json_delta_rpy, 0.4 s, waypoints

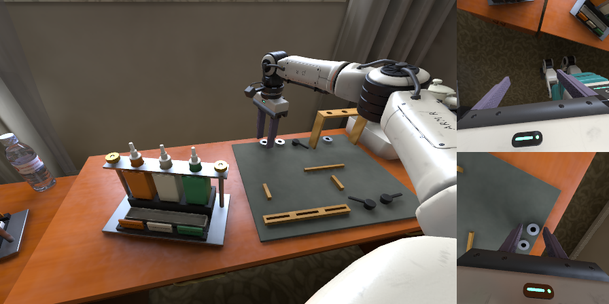R 561 -490 33, 0 0 -100, 99 -17 0, 56. L 280 301 366, 0 0 -100, 0 -100 0, 128. Base. Head -34 37. Camera 142 -49 431, 66 -44 -61, -56 -83 0

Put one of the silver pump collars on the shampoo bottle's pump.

{"right": {"position": {"x": 0.9, "y": -0.2, "z": -12.3}, "rotation": {"roll": 0.0, "pitch": -0.1, "yaw": 0.1}, "grip": 0.12}, "head": {"pan": 0.1, "tilt": 0.0}}
